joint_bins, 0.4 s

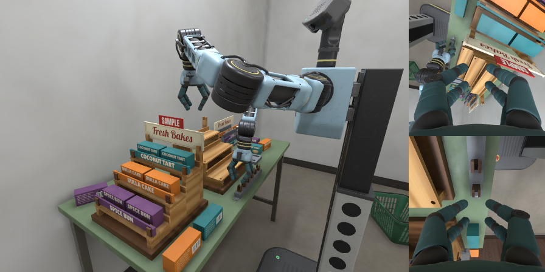R joints 84 -6 -116 93 77 -52 -75, 305 145 75, 0 24 -97, -100 0 0, 29, tips 18 -23 131, 19 23 131, -19 23 131, -19 -22 131. L joints 103 70 -77 106 109 -100 -117, 443 282 407, 9 -23 -97, 93 37 -1, 30, tips 19 23 131, 19 -23 131, -19 -23 131, -19 23 131. Torso joints 762. Base. Camera 6 907 532, 51 -80 -31, -85 -53 0

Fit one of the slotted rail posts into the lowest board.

111 122 117 110 115 139 128 43 128 133 126 128 122 126 128 122 126 128 135 126 128 128 128 128 128 128 128 69 128 128 128 128 128 128 128 128 128 128 128 128 128 128 128 128
